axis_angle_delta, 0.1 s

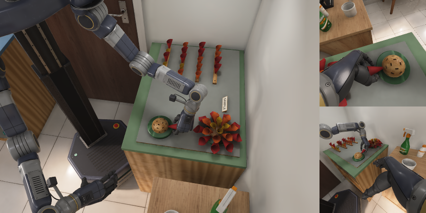R 501 -123 174, -55 42 -72, 52 85 10, 96, tips 15 -12 123, 21 106 124, 4 106 125, -13 107 122, -28 104 102. L 483 290 53, -49 -5 -87, -65 68 33, 18, tips 15 -24 124, 16 -71 124, 6 -44 64, -10 -42 57, -22 -41 51. Base. Camera 899 -103 1066, -45 34 -83, 65 76 -5

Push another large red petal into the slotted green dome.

right position: 0.0 0.0 0.0
left position: 0.0 0.0 0.0; gripper: 2.4; thumb: 0.0 0.5 0.0; index: 0.0 -0.3 0.0; middle: 0.0 0.1 0.7; ring: 0.0 0.1 0.5; little: 0.1 0.1 0.5
base: 0.0 0.0 0.0
